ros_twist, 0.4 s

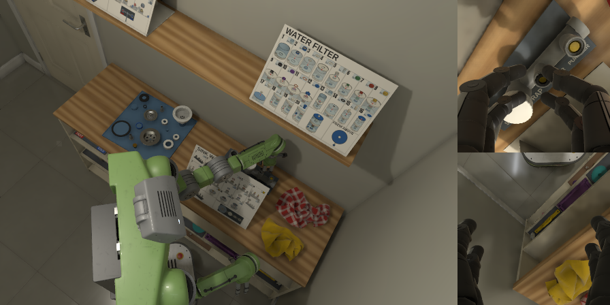R 365 -145 189, 0 0 -100, 0 100 0, 126, tips 18 -74 147, 18 74 147, -18 74 147, -18 -74 147. L 637 379 124, 0 1 -100, -11 -99 -1, 16, tips 19 16 147, 18 -16 147, -18 -17 147, -18 17 147. Base. Camera 98 -326 1775, 19 43 -88, 97 -20 12

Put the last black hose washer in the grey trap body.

right_twist: {linear: {x: -0.006, y: 0.007, z: 0.003}, angular: {x: -0.01, y: -0.01, z: 0.00}}
right_gripper: {position: 0.126}
right_thumb: {thumb_x: 0.000, thumb_y: 0.000, thumb_z: 0.000}
right_index: {index_x: 0.000, index_y: 0.000, index_z: 0.000}
right_middle: {middle_x: 0.000, middle_y: 0.000, middle_z: 0.000}
right_ring: {ring_x: 0.000, ring_y: 0.000, ring_z: 0.000}
left_twist: {linear: {x: -0.005, y: 0.006, z: 0.001}, angular: {x: -0.01, y: -0.01, z: 0.00}}
left_gripper: {position: 0.016}
left_thumb: {thumb_x: 0.000, thumb_y: 0.000, thumb_z: 0.000}
left_index: {index_x: 0.000, index_y: 0.000, index_z: 0.000}
left_middle: {middle_x: 0.000, middle_y: 0.000, middle_z: 0.000}
left_ring: {ring_x: 0.000, ring_y: 0.000, ring_z: 0.000}
cmd_vel: {linear: {x: -0.129, y: 0.177}, angular: {z: -0.009}}
